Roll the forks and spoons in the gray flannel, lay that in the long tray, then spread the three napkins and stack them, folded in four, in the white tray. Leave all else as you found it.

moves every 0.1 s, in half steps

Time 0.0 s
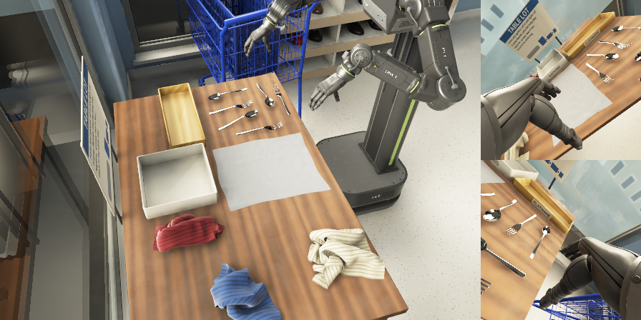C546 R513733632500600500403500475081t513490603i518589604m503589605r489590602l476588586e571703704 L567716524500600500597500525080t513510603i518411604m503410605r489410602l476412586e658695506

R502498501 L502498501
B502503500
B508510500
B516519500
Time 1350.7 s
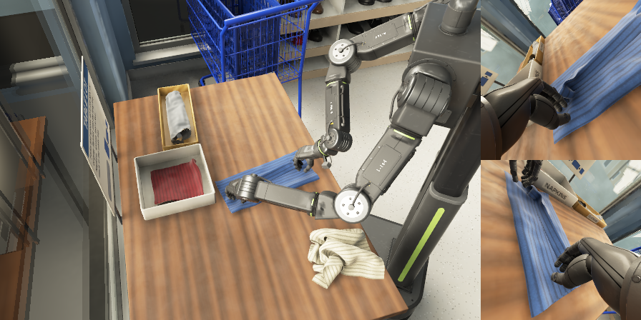C546 R549764488498600501410498543010t513528604i518551605m503551605r489551602l476553592e585684543 L494765456499600502545502410010t512472604i517449605m504450605r489449602l476447592e570706408

R501514504e514522503 L501512502
hold
hold
L503498501
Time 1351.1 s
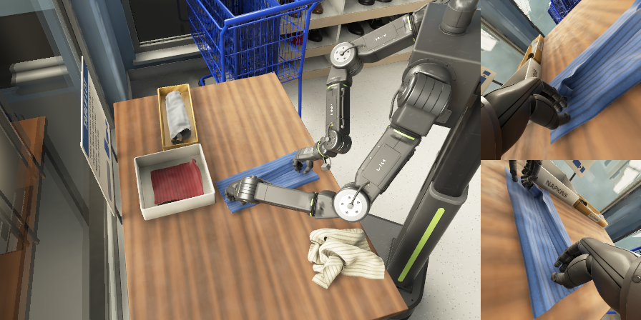C546 R549766489498600501410498543010t513528604i518551605m503551605r489551602l476553592e586687543 L494766457499600502545502410010t512472604i517449605m504450605r489449602l476447592e570706409

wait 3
L503498501
hold
hold
R502498506 L500498504
R502498510e507510512 L498498507
R499500515e512514519 L494498513
R501500519e513516523 L494498517
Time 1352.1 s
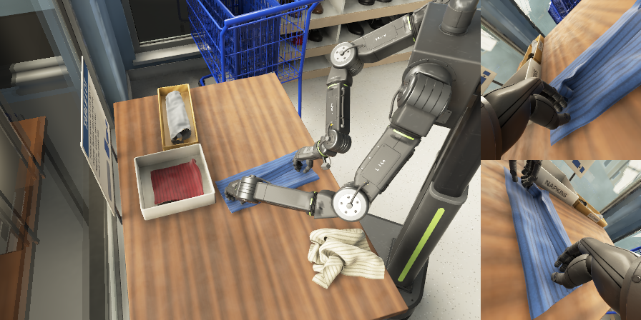C546 R549766490498600502410498543010t513528604i518551605m503551605r489551602l476553592e587688545 L493766458499600502545503411010t512472604i517449605m504450605r489449602l476447592e569707410

R499500520e512512521 L493498520t501497500m500501500r500504500l500504500
R498498522e511510522 L491498521t501493498i500503499m500502499r500505500l500505500
R497498520e512510521 L491498521t501490497i500504499m500503499
R498498522e512510521 L491498521t500502501i500500501m500499501r500497500l501497500
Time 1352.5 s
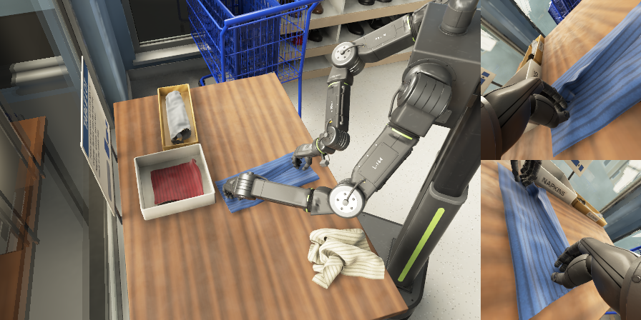C546 R548766493498600501410498543010t513528604i518551605m503551605r489551602l476553592e589690548 L491767461499600502545502410002t513466603i517452604m504451604r489453602l476452592e567707413

R500500522e512512521 L491498521i500498501m500498501
R500500522e512510521 L491496521
R500500522e512512521 L491498521
R497498520e514510520 L491496521
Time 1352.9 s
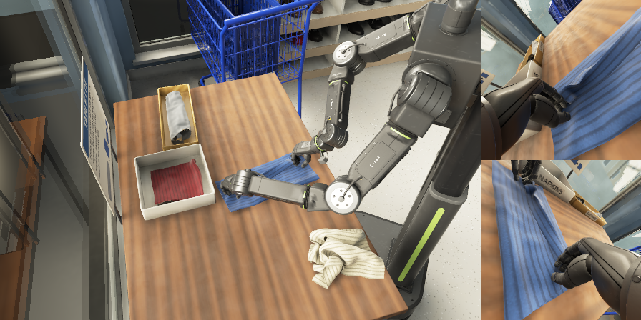C546 R548766497498600501410498543010t513528604i518551605m503551605r489551602l476553592e591691552 L489766464499600502545502411009t513471605i517450605m504450605r489449602l477448592e565707416

R498500522 L491498521t500501500
R498498522 L491498521
R498498522 L489498521
R498498522 L489498521
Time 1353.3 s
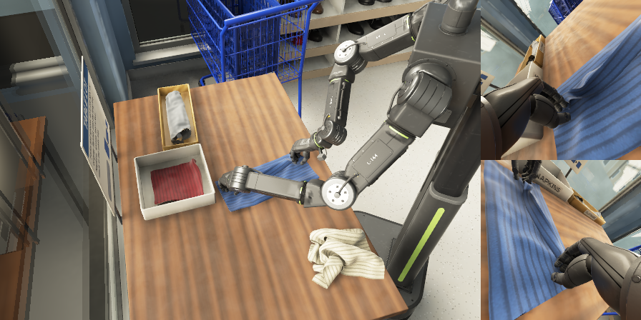C546 R547766500498600501410498543010t513528604i518551605m503551605r489551602l476553592e593692555 L487767467499600502545502410009t513472605i517450605m504450605r489449602l477448592e563706419

R497500520 L489498521
R497500520 L491498521
R498500522 L491498521
R498498522 L489496521
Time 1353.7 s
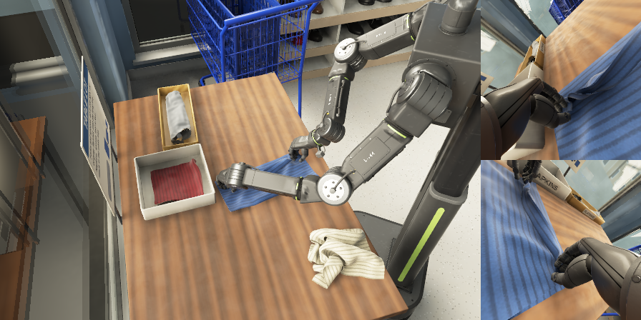C546 R546766504498600501410498543010t513528604i518551605m503551605r489551602l476553592e593692558 L485767471499600502545502410009t513472605i517450605m504450605r489449602l477448592e561706423

R498498522 L489498521
R498500522 L489496521
R498500522 L489498521
R498500522 L489498521
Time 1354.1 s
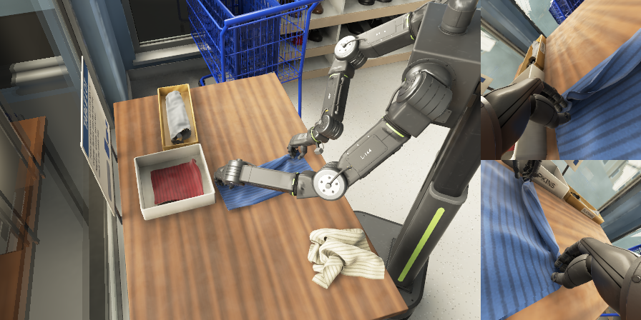C546 R545767507498600501410498543010t513528604i518551605m503551605r489551602l476553592e594691560 L483767474499600502545502411009t513472605i517450605m504450605r489449602l477448592e559705426

R497498520 L489498521
R498498522 L489498521
R497498520 L490496523
R499498520e499490513 L491498521
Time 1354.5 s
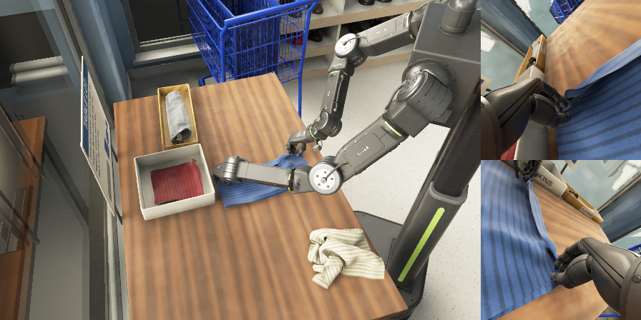C546 R545766511498600501410498543010t513528604i518551605m503551605r489551602l476553592e595690563 L480767478499600502544502410009t513472605i517450605m504450605r489449602l477448592e556703430

R498498518 L492498518
R499500515 L494498513
R502500510
hold
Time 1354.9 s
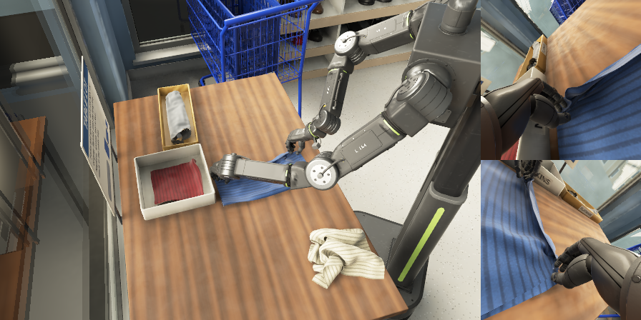C546 R544767513498600501410498543010t513528604i518551605m503551605r489551602l476553592e595689564 L479767480499600502545502411009t513472605i517450605m504450605r489449602l477448592e554702433

L503498501
hold
L503498501
hold
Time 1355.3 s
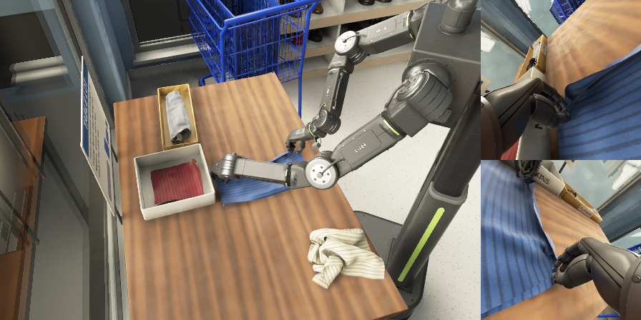C546 R544766513498600501410498543010t513528604i518551605m503551605r489551602l476553592e595689565 L479767480499600502545502411009t513472605i517450605m504450605r489449602l477448592e554702434

hold
R501496502 L503496503
R500494504 L502492506
R499490509 L503488507
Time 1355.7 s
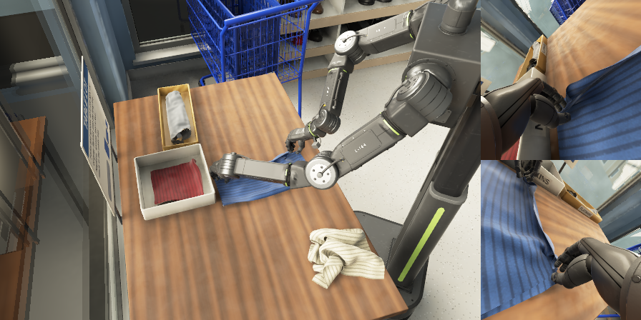C546 R544766514498600501410498543010t513528604i518551605m503551605r489551602l476553592e595689565 L479766481499600502545502411009t513472605i517450605m504450605r489449602l477448592e554702434

R499486513 L502484512
R499482515 L501480514
R498480518 L501478514
R498478518498496501500 L501478514500498500500
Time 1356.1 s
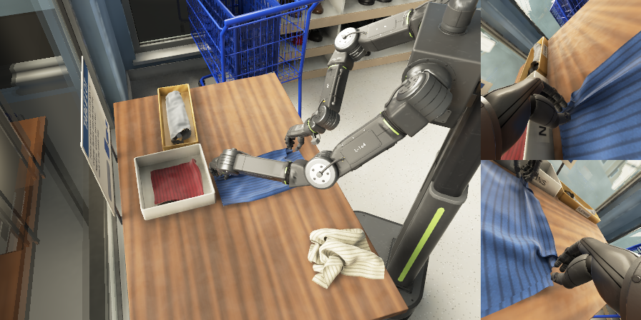C546 R543763516498600501410498543010t513528604i518551605m503551605r489551602l476553592e595687567 L479764483499600502545502411009t513472605i517450605m504450605r489449602l477448592e554702434

R498476516498492501500 L503476514500496500500
R498472511497484503500 L504472511501490502500
R495468510498478505500 L508468510503486503500
R497464508496472506500e501466536 L509466507503482503500
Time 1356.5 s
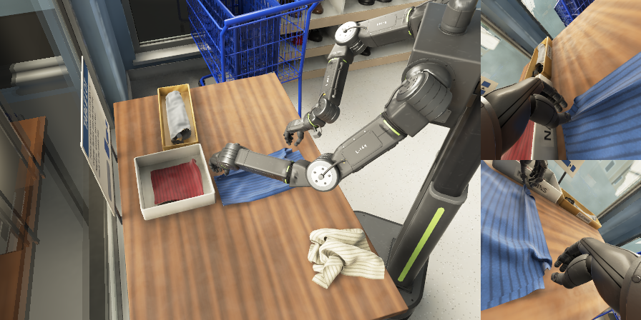C546 R542759518496600500406497534010t513528604i518551605m503551605r489551602l476553592e595684572 L479759485498600503550503413009t513472605i517450605m504450605r489449602l477448592e555703432

R495462508496470506500e502462538 L509464507505482502500
R497464508493470505500e504462537 L508466505503482503500
R495464508493470505500e506464536 L509466507503482503500
R495464508494470507500e507464536 L511466506503480503500
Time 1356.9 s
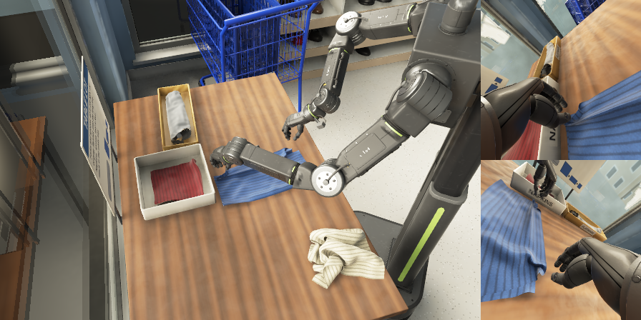C546 R541753519494600496402495518010t513528604i518551605m503551605r489551602l476553592e596678578 L480754486496600504559506419009t513472605i517450605m504450605r489449602l477448592e558705429

R496462506494470507500 L511466506505480502500
R496466506496474506500 L508468505505482502500
R496472506497478503500 L508474505503486503500
R500482504497484503500 L506482504
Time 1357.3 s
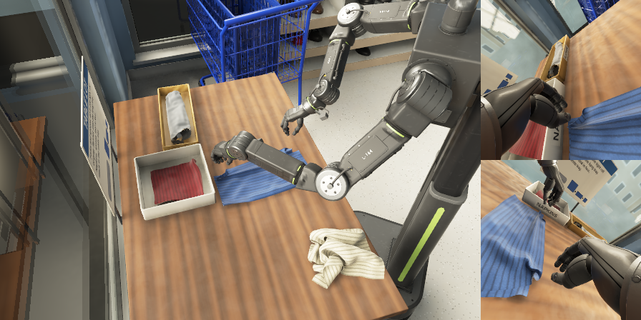C546 R540748520491599492400492503010t513528604i518551605m503551605r489551602l476553592e597673583 L481749487494600506566509426009t513472605i517450605m504450605r489449602l477448592e561707427

L505490502500496500500
hold
R502498499
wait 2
B500500501
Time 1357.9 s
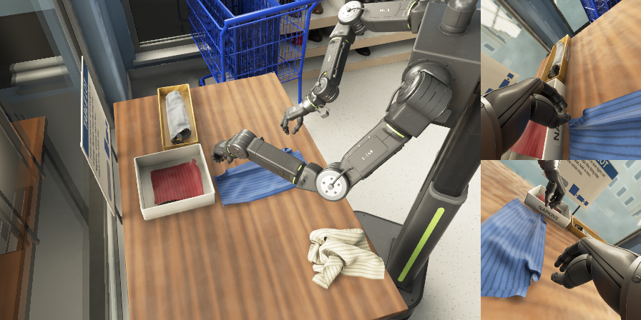C546 R540747520491599491400491500010t513528604i518551605m503551605r489551602l476553592e598672584 L481748487494600506567508426009t513472605i517450605m504450605r489449602l477448592e561707427

B501498507
B503494518
B505490532
B506486544
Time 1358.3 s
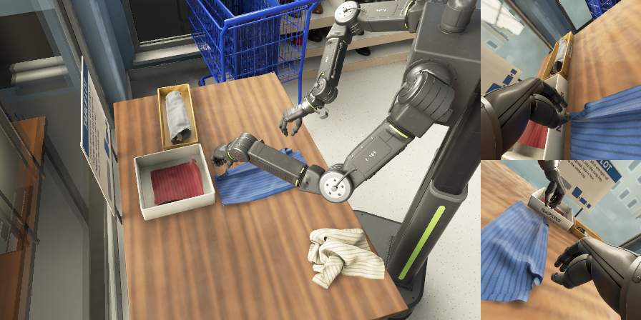C546 R539747518491599491400491497010t513528604i518551605m503551605r489551602l476553592e593672584 L481748483494600506570508429009t513472605i517450605m504450605r489449602l477448592e564707425

B508483554
L502498501 B509480563
B511478572
B512477577
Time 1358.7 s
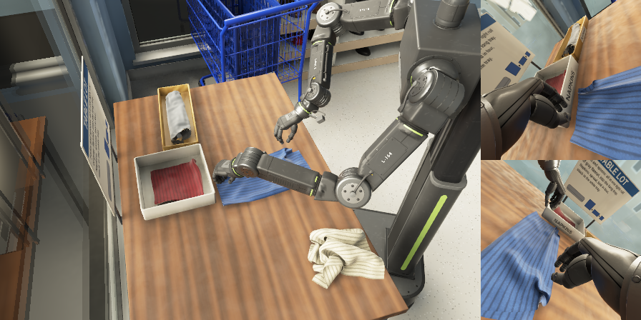C546 R533747507493599489403491478010t513528604i518551605m503551605r489551602l476553592e575672582 L483748462493600505582508443009t513472605i517450605m504450605r489449602l477448592e574707421

B513476580
B513475581
B512475581
R502498502 B512477578
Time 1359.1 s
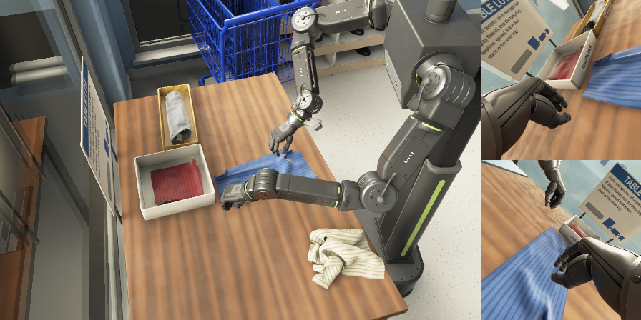C546 R529747492496599488410491457010t513528604i518551605m503551605r489551602l476553592e553672575 L490748436492600503593508463009t513472605i517450605m504450605r489449602l477448592e589707417

B511479572
B510480564
B508483555
B507486545
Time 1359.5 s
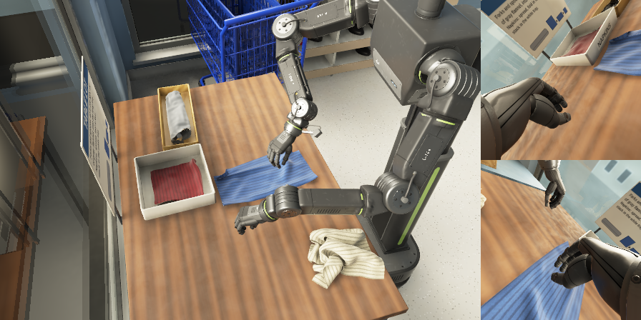C546 R528747479498599488420491441010t513528604i518551605m503551605r489551602l476553592e536672565 L501748417492600501598508481009t513472605i517450605m504450605r489449602l477448592e601707417

B505490533
B503494520
hold
hold
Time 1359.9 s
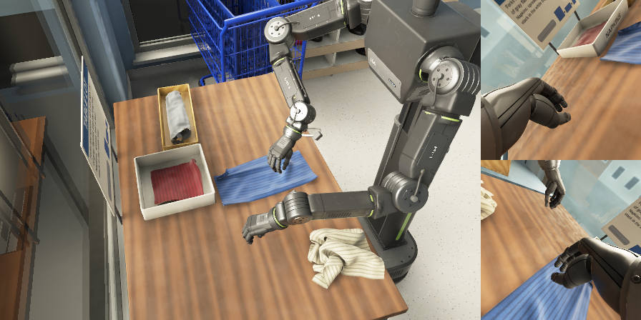C546 R528747474499599487424491435010t513528604i518551605m503551605r489551602l476553592e530672561 L505748411492600501599508488009t513472605i517450605m504450605r489449602l477448592e605707417

hold
hold
hold
R501498504t500495500i500504500m500504500r500505500l500504500 L501498503499500502500t500504500i500496500m500496500r500496500l500496500
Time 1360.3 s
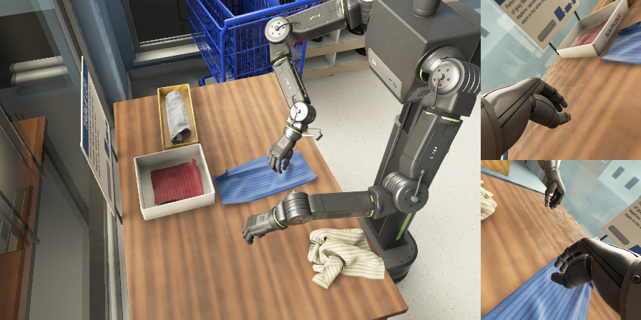C546 R529747474499599487424491436010t513528604i518551605m503551605r489551602l476553592e531672561 L505748411492600501599508488010t513472605i517450605m504449605r489449602l477447592e605707417

R500498506t500490500i500509500m500510500r500509500l500508500 L502496505501500504500t500509500i500491500m500491500r500491500l500491500
R497498509500502500500t500485500i500514500m500514500r500511500l500512500 L504494508499500510500t500514500i500486500m500486500r500487500l500489500
R496498511498504499500t500484500i500516500m500515500r500513500l499515500 L505492510499502515500t500517500i500483500m500485500r500484500l500487500
R492498516499506497500m500511500r500512500l501512500 L507492511500502519500i500488500m500488500r500489500l500490500
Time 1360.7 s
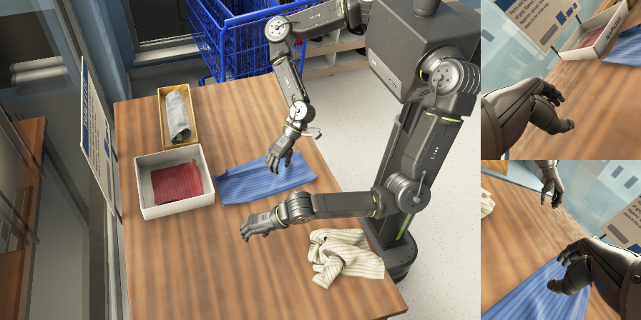C546 R528747475499599487423491437042t512512605i518567605m503566605r489565602l476569592e531671562 L505748412486599501598514487041t513488605i518433605m503434605r489433602l477434592e607708418

R491498518499506497500 L506490513498502523500r500493500l500493499
R491498520501506498500 L507490515500502525500l500495499
R491498520501506498500 L507490515500502525500
R490498522499506497500r500501500 L507490515500502525500e528518518
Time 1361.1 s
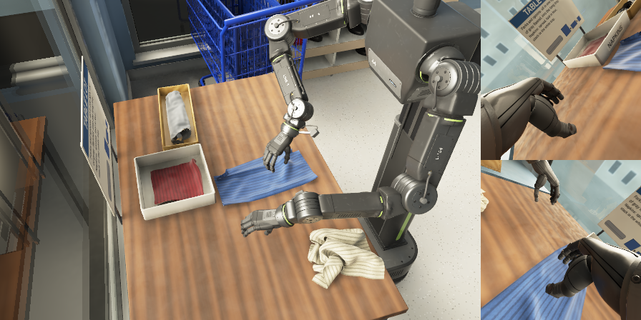C546 R526747479500599487421492439049t512508604i518570605m503570605r489570602l477573592e531671565 L506746414472596501595527486050t513492605i518430605m503429605r489429602l477427592e613710419

R488498521499506497500 L507490515500502525500e524522528
R489498519499506497500 L507490515500502525500e524520528
R489498519500508500500 L505490515498502525500
R491496520500508500500 L506490513498502525500
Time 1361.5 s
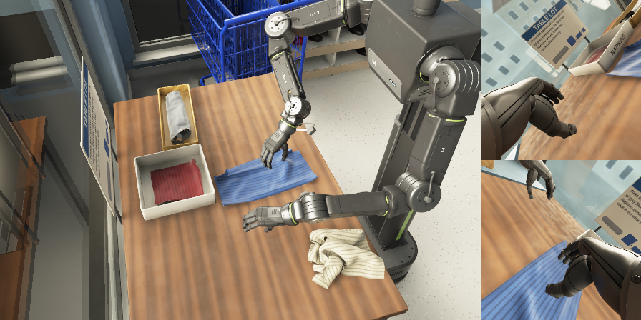C546 R524746482501599487418493443050t512508604i518570605m503570605r489571602l477573592e531671568 L506744416459591501590540485050t513492605i518430605m503429605r489429602l477427591e617714423

R491498520498506499500 L507492515500502525500
R491498520499506497500 L507490515500502525500
R489498519499506497500 L507492515500502525500
R489496519499506497500 L505492515500502525500
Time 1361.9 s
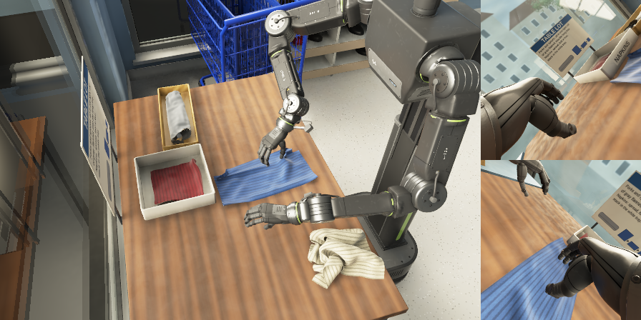C546 R522746485501599486416493446050t512508604i518570605m503570605r489571602l477573592e531671571 L507743419446584501583553483050t513492605i518429605m503429605r489429602l477427591e622715424

R489496519499506497500e498488512 L505492515500504525500
R491498520501506498500e498490512 L505490515500504525500
R491498520501506498500 L507490515500502525500e516480461
R491498520501506498500 L506490519499502521500e511476457
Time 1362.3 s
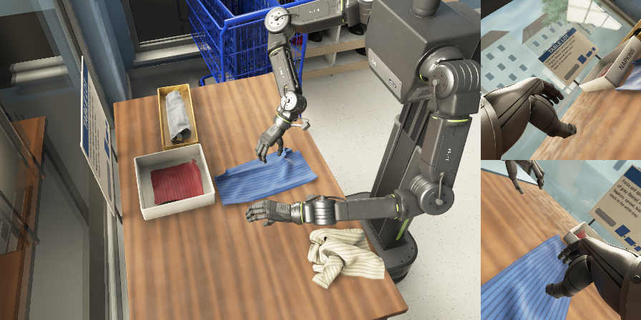C546 R520746488502599486414494448050t512508604i518571605m503570605r489571602l477573592e531669573 L507741421435576502574565482050t513492605i518429605m503429605r489429602l477427591e626714420

R490498518499506497500 L505490523500502517500e503468448
R490500516 L500488536503502510500e484446424
R491502514500504500500 L507500534504498499500e471420401
R494504511 L515508531505496487500e464412405
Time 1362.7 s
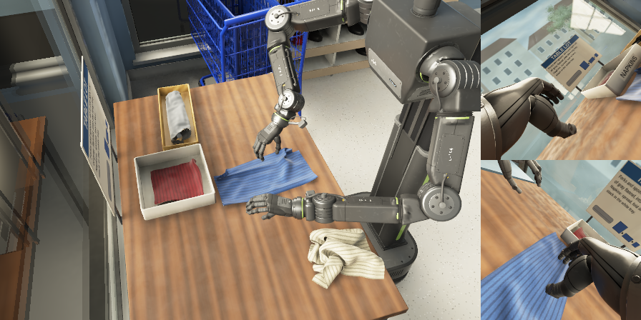C546 R518746490502599485413495451050t512508604i518571605m503570605r489571602l477573592e532669575 L507740426431572503571569482050t513492605i518429605m503429605r489429602l477427591e624705408

R495506509500502500500 L520516528505494480500e462424427
R495506509 L518514534506496477500
R494504511498502499500 L516512539506496477500
R494504511 L513510541508496477500
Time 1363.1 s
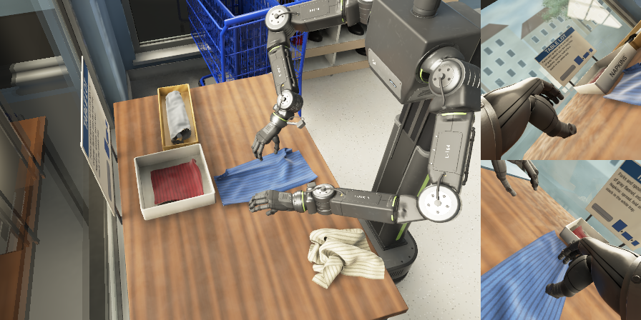C546 R518747491503599485413495451050t512508604i518571605m503570605r489571602l477573592e532669576 L509742431439579503578561486050t513492605i518429605m503429605r489429602l477427591e618694398

R492504510 L513510543507496479500
R493506508500502500500 L513510543507496479500
R493506508 L513508543505498479500
R495506509 L513508543505498479500
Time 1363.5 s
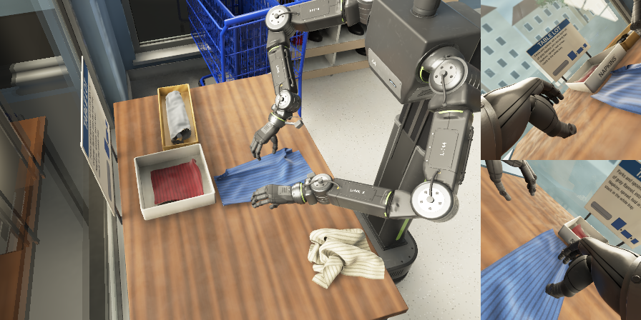C546 R516748493503599485412495452050t512508604i518571605m503570605r489571602l477573592e532670577 L512745438450586505586550491050t513492605i518429605m503429605r489429602l477427591e614691397

R495506509500502500500 L511508542505496479500
R495506509 L510508544505496479500
R494504506 L510508544505496479500
R493504508 L511508542507496479500
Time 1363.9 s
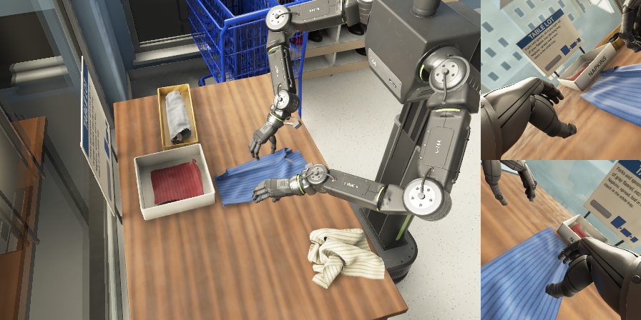C546 R515749494503599485412495453050t512508604i518571605m503570605r489571602l477573592e533670578 L514747445461592506592540494050t513492605i518429605m503429605r489429602l477427591e609689397

R493504508501502498500 L513508543507496479500
R495506509 L511508542507496481500e467492510
R495506509 L511510540505496480500
R495506509498502499500 L511510542505496480500
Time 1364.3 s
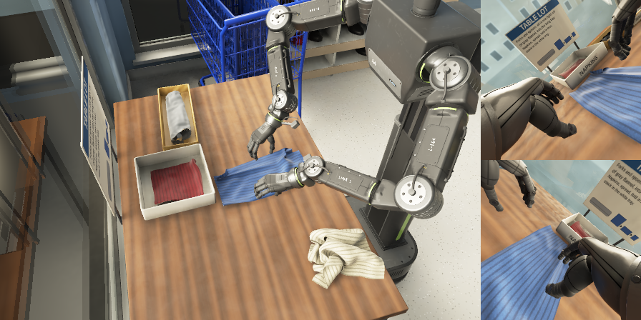C546 R513750495503599485411496454050t512508604i518571605m503570605r489571602l477573592e533670578 L516749452471595509596529498050t513492605i518429605m503429605r489429602l477427591e604688399

R493506508 L513510543505496479500
R493504508 L511508542507496479500
R493504508 L511508542507496479500
R495504509 L511508540505496479500
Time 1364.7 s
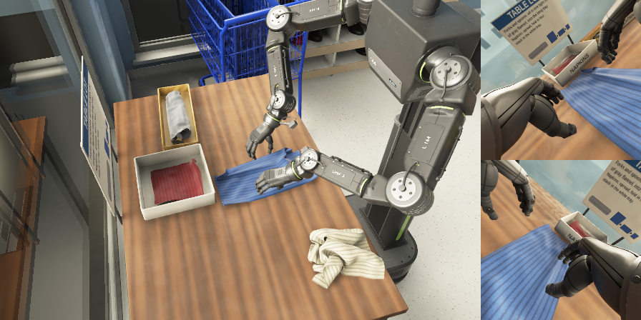C546 R512751496504599484411496454050t512508604i518571605m503570605r489571602l477573592e533671579 L518750459482598512598518501050t513492605i518429605m503429605r489429602l477427591e599688401

R495506507500502500500 L511510542505496479500
R495504507 L510510537505496480500
R496504505 L510508533505498485500
R496502505 L508504526504498489500
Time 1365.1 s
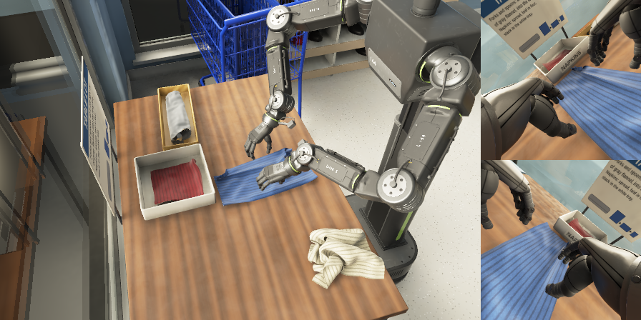C546 R511752498504599484411496455050t512508604i518570605m503570605r489571602l477573592e534671580 L520752465493599515600507504050t513492605i518429605m503429605r489429602l477427591e595689405

L507502517503498492500
hold
L502500505501500498500
R502500501
hold
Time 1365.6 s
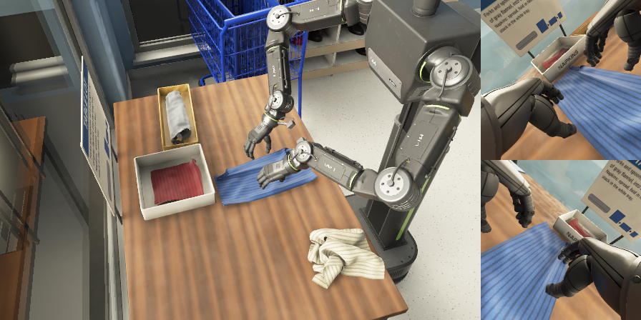C546 R511753498504599484411496455050t512508604i518571605m503570605r489571602l477573592e534671580 L520753467495599515600504504050t513492605i518429605m503429605r489429602l477427591e594689406

hold
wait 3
R503498499 L503500497
hold
hold
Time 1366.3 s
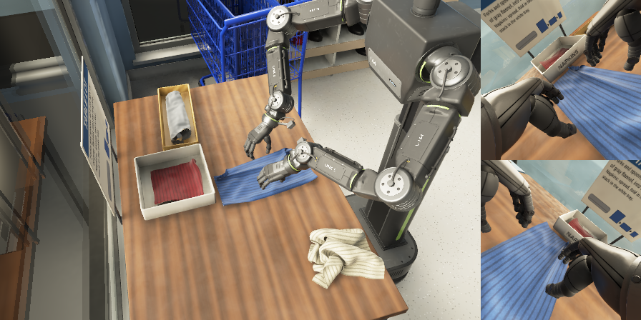C546 R511753498504599484411496455050t512508604i518571605m503570605r489571602l477573592e534671580 L520753467495599515600504504050t513492605i518429605m503429605r489429602l477427591e594689406

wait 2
R503502499 L502500501
R503506499 L501504503
R503512497 L501510504
R504516495 L501518504
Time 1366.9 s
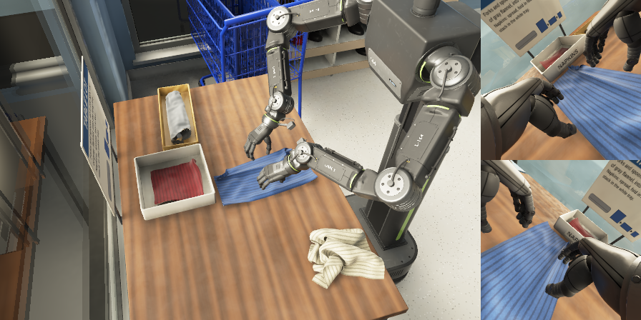C546 R511754497504599484411496455050t512508604i518571605m503570605r489571602l477573592e534672579 L520754467495599515600504504050t513492605i518429605m503429605r489429602l477427591e594690406

R505522493 L501522504
R505526493e500514481 L501526504
R505528491 L500528506
R505528491 L500530506e493510514
